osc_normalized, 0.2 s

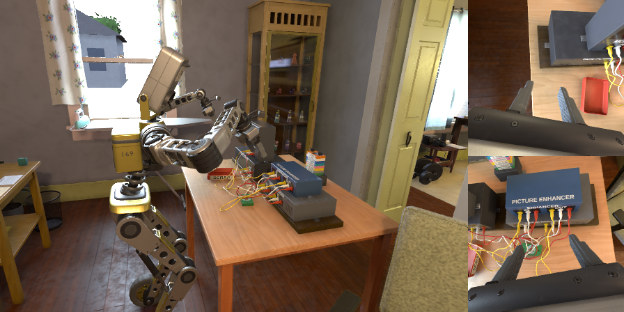R 430 -269 1075, 53 6 -85, 13 -99 1, 79. L 460 407 1052, 48 -15 -87, -31 -95 0, 45. Base. Camera -33 -1261 1409, 33 89 -31, 94 -34 2

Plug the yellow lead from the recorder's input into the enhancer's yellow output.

done
